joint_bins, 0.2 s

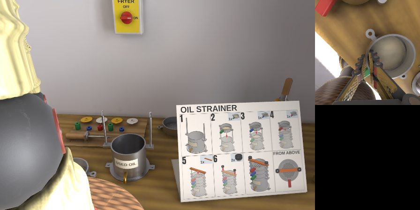R joints -43 9 48 114 1 9 159, 285 241 798, -1 0 -100, 90 -44 0, 7. Torso joints 243. Camera -84 -196 1301, 87 21 -44, 24 -97 0

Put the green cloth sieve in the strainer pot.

128 126 127 129 128 130 128 0 128
